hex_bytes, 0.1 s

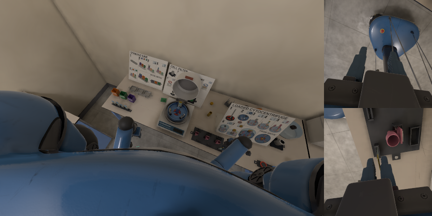R 476 871 117, 0 100 0, 39 0 92, 14. L -176 734 182, 0 100 0, 99 0 -14, 44. Base. Camera 954, 0 88 47, 100 0 0

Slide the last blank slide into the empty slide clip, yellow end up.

8008008178048057FDFFE800800800800800800887800800800
